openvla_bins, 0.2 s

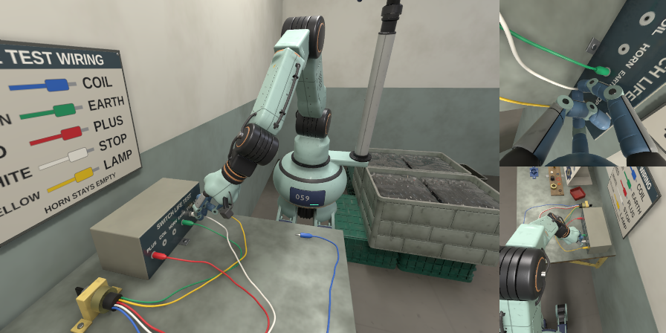R -129 125 639, -57 69 45, -77 -63 -2, 16, tips 0 28 100, 8 -5 144, -7 -6 144. Base. Camera 1204, -2 -93 -38

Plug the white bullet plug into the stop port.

126 129 129 128 128 128 22 128 128 128 128 127 128 127 128 128 128 128 128
